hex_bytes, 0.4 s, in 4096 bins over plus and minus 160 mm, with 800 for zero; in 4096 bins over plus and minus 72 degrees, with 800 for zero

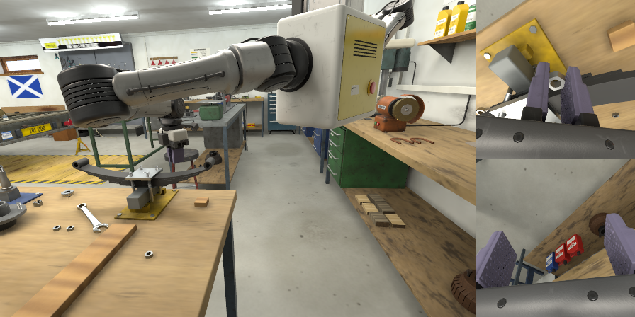R 381 47 1228, 0 100 0, 72 0 69, 94. L -222 242 785, 0 100 0, 70 0 -72, 16. Base. Camera 383, -1 30 95, 100 4 0

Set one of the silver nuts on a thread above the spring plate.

8008008008008008000007487B67A97FC7FE327FF3800800800
